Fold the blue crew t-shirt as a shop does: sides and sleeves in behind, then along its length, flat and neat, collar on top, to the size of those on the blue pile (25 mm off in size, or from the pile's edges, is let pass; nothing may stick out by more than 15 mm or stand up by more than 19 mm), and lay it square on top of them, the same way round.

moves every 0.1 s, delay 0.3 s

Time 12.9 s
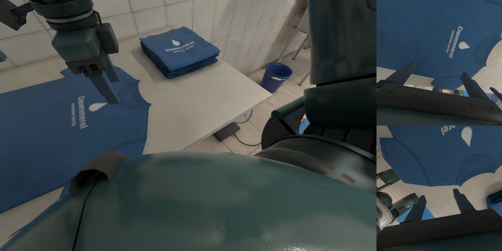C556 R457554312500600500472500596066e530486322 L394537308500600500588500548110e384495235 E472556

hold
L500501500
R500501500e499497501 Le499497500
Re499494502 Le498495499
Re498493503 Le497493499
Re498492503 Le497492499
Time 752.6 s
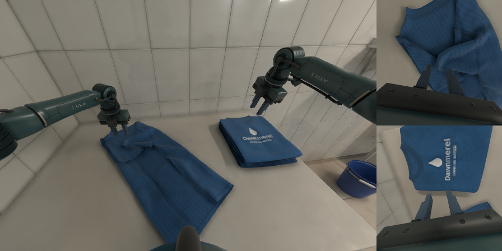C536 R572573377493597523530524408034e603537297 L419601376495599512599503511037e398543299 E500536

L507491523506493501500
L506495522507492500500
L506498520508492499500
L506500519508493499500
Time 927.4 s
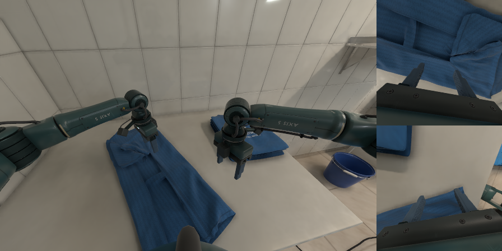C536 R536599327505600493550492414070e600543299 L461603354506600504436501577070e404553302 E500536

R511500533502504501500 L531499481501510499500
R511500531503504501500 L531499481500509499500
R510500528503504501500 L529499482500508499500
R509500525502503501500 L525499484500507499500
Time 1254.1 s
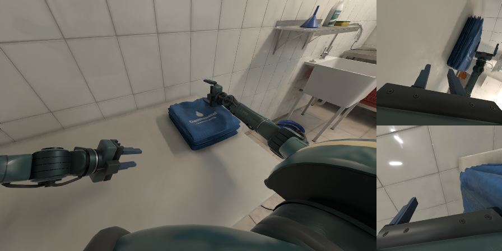C540 R524591441452512587506599489109e575580323 L453597324551564557543423547042e383520248 E472540

R500509500
R500510500499501500500
R500501500500500500500
hold
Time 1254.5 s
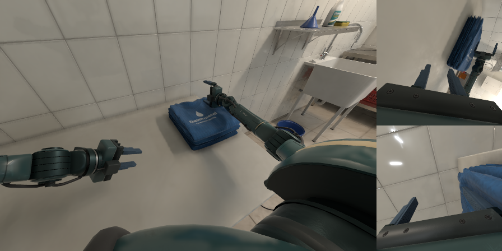C540 R524592442452512587506599490108e573582323 L453597324551564558543423547042e383520248 E472540

hold
hold
hold
hold
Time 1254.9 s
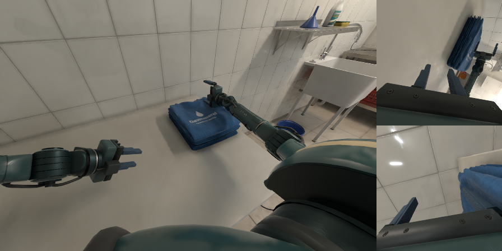C540 R524591442453512587506599490109e574581323 L453597324551564558543423547042e383520248 E472540

hold
R500498499
R500493499500499500500
R500488500501499501500
R500485499502498501500
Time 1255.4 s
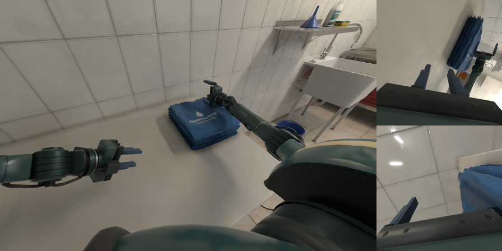C540 R524591441453512587506599490109e575580323 L453597324551564557543423547042e383520248 E472540

R501486498502498501500
R502489496501499501500
R504490492501499501500
R506491486502499501500
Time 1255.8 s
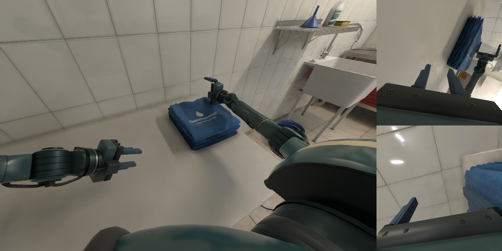C540 R524586441450510586505600492110e576579323 L453597324551564557543423548042e383520248 E472540

R508493481502499501500
R507493477502499501500e533477491
R506495476e533464494
R507499478e527465494
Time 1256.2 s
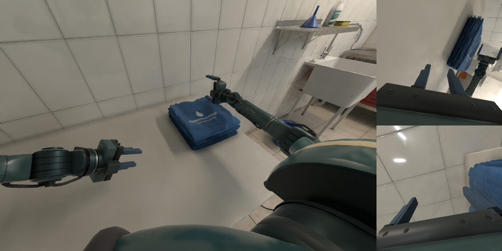C540 R527582435449507586503600494110e585575320 L453597324551564557543423547042e383520248 E472540

R507501477499500500500
R505503474498501499500
R504503476497502498500
R503504479497502498500
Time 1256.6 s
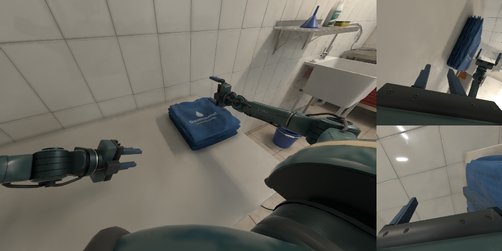C540 R530581425449506586503600494110e598562317 L453598324551564557543423547042e383520248 E472540

R502505486498502499500
R501506493
R500509498
R500513499
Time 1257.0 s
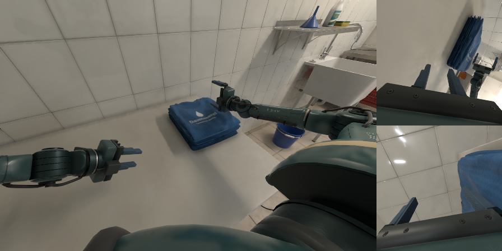C540 R532583416452511587505599491110e603555313 L453598324551564557543423547042e383520248 E472540

R500513500
R499511500
R500508500
hold
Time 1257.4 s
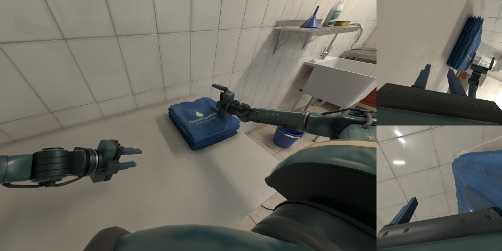C540 R532588415452511587505599491110e603557313 L453598324551564557543423548042e383520248 E472540

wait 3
R500501500
R500503500
R500504500500501499500
R500505501
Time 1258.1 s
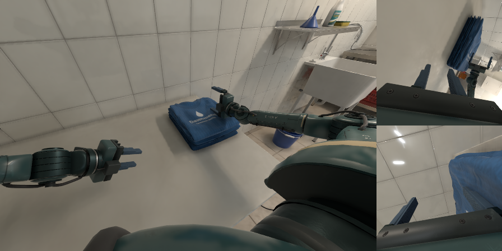C540 R532590415452511587505599490110e603558313 L453598324551564557543423547042e383520248 E472540

R500505501500500500500
R500506500
R500507500
R500508501
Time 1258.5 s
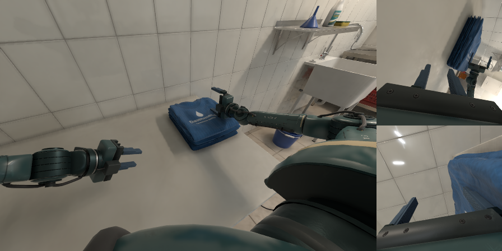C540 R532591416453511588505599490109e602559314 L453597324551564557543423547042e383520248 E472540

R500509501
R500501501
hold
hold
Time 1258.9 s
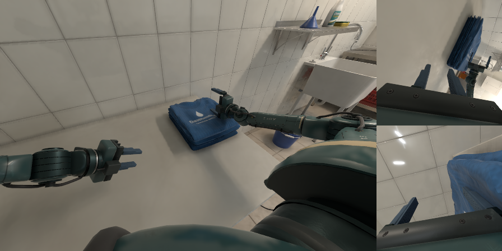C540 R532592416453510588505599491108e602560314 L453597324551564558543423547042e383520249 E472540

R500502500
hold
hold
hold
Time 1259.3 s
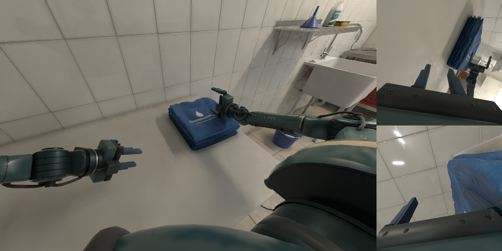C540 R532591416453511588505599490109e602559314 L453597324551564557543423547042e383520248 E472540

R500498500
R500494500
R500489500
R500486500
R501486500501500500500
R502488499
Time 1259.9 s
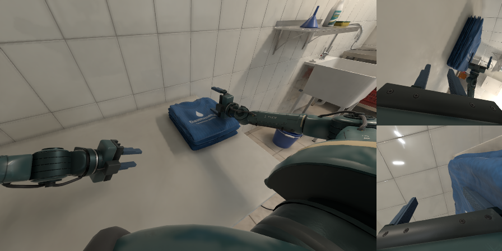C540 R532589415453511588505599490110e603558313 L453598324551564557543423548042e383520248 E472540

R505489494
R510490490
R513492486
R515495484
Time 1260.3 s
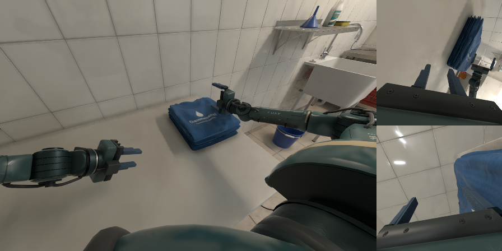C540 R532584415453510588505599491110e605554312 L453598324551564557543423548042e383520248 E472540

R516499482
R515502482
R514504483
R512506485
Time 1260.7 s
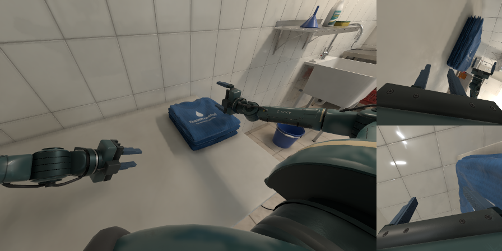C540 R538581408453510588505599491110e610548306 L453597324551564557543423547042e383520248 E472540

R508508490
R504509495
R501511499
R500513500
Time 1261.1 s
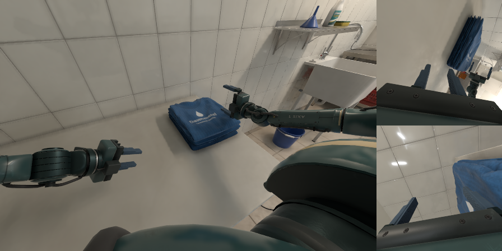C540 R544583401453510588505599491110e613543302 L453597324551564557543423547042e383520248 E472540

R499512500
R500510500
R500506500
R500503500
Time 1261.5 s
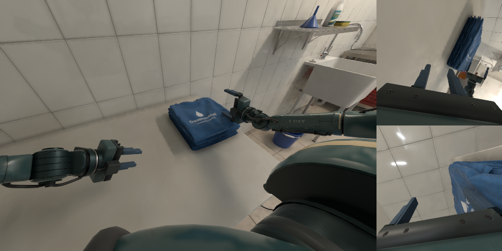C540 R545588401453510588505599491110e613545303 L453598324551564557543423548042e383520248 E472540

hold
hold
hold
R500501500
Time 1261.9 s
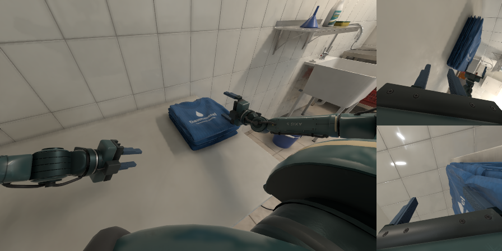C540 R545590401453511588505599491109e612546304 L453598324551564557543423547042e383520248 E472540

R500503500
R500504500
R500505500
R500506500500499501500
R500507500
R500508500
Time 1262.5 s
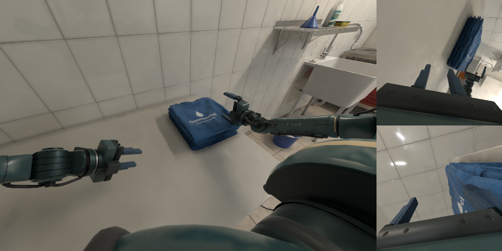C540 R545591401453510588505599491109e612547304 L453597324551564557543423547042e383520248 E472540

R499509500
R499511500
R500501501
hold
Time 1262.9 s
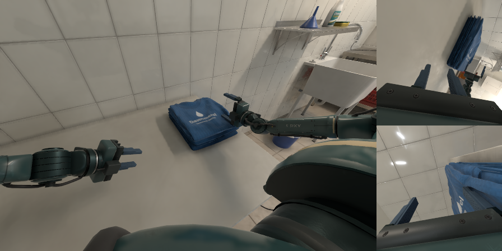C540 R545591401452510587505600492108e612547304 L453597324551564558543423547042e383520249 E472540

hold
R500502500
hold
hold
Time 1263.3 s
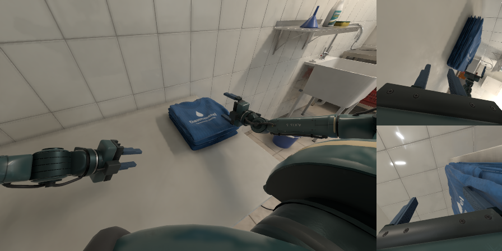C540 R545591401452510587505599491109e612547304 L453597324551564558543423547042e383520248 E472540

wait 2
R499498500
R499493500
R500489500
R500487500500501500500
R498486498
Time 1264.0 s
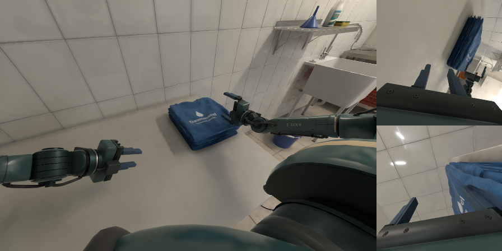C540 R545589401452510587505599491110e612546303 L453598324551564557543423548042e383520248 E472540

R495488496
R490492491
R486494486
R483497485
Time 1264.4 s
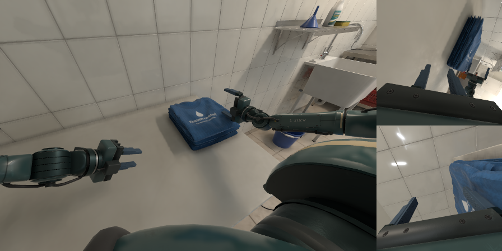C540 R544584400453511588505599491110e613543302 L453597324551564557543423547042e383520248 E472540

R482501487
R486504491
R491506495
R495510497
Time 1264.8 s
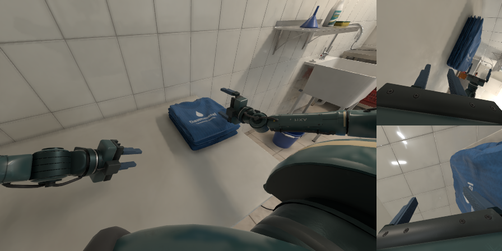C540 R537583394453511588505599491110e613543302 L453597324551564557543423547042e383520248 E472540

R498512499
R500513500
R500512500
R500507500
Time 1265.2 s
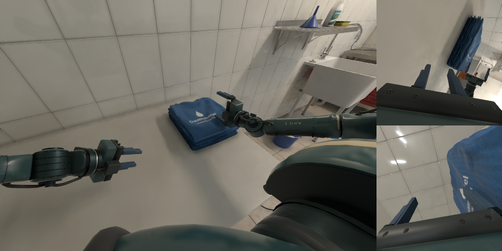C540 R534587392453510588505599491110e612546304 L453598324551564557543423548042e383520248 E472540

R500502500
hold
hold
R500501500
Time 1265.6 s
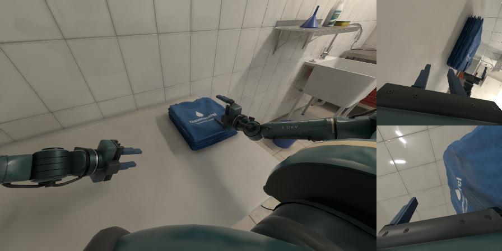C540 R534590392453510588505599491110e612548304 L453598324551564557543423548042e383520248 E472540

R500503500
R500504500
R500505500
R501505500
R501505500
R500506500
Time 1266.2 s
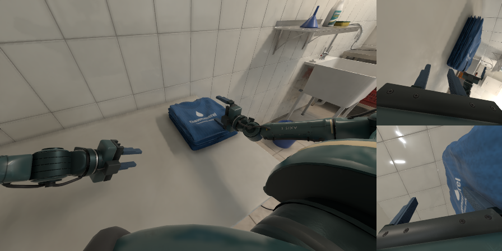C540 R534591392453510588505599491109e611549305 L453598324551564557543423547042e383520248 E472540

R500507500
R501508500499500499500
R501510500
R500501501500500500500
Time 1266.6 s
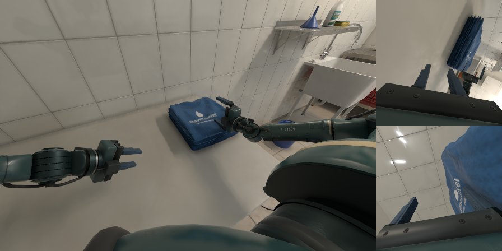C540 R534592392453510588504600491109e611549305 L453597324551564557543423547042e383520248 E472540

hold
hold
hold
hold
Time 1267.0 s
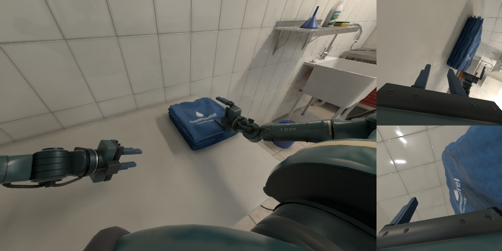C540 R534592392453510588505600491109e611549305 L453598324551564557543423547042e383520248 E472540

hold
R501498500499499499500
R501493500
R500488501
R499485500500500500500
